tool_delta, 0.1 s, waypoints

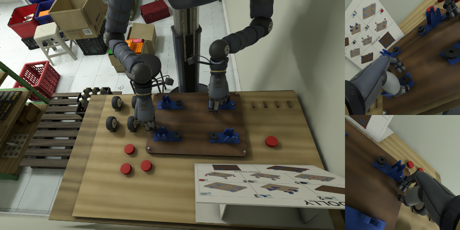R -153 653 347, 0 100 0, -7 0 -100, 12, tips 15 33 124, 24 61 125, 6 60 125, -10 40 66, -21 39 60. L 104 643 424, 0 100 0, 5 0 100, 46, tips 12 -16 124, 24 -77 125, 6 -77 125, -10 -40 66, -22 -39 59. Camera 1548, -9 86 50, 99 11 0

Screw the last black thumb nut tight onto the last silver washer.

R499499512500499500501t501499501i500500500m500500500r500500500l500500499 L501505501500500500499t503499500m500501500r500500500l500500500
